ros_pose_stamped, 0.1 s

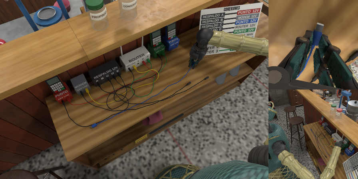R 634 -485 51, -1 0 -100, -96 -28 1, 14. Base. Camera 293 190 958, 40 -26 -88, -59 -81 -3
pose: {position: {x: 0.6340, y: -0.4849, z: 0.0510}, orientation: {x: 0.801, y: -0.599, z: -0.004, w: 0.002}}
gripper: {position: 0.0137}
base: {forward: 0.0000, left: 0.0000, turn_left: 0.000}

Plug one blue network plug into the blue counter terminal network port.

pose: {position: {x: 0.6451, y: -0.4821, z: 0.0524}, orientation: {x: 0.845, y: -0.534, z: 0.000, w: 0.001}}
gripper: {position: 0.0000}
base: {forward: -0.0001, left: 0.0000, turn_left: 0.000}
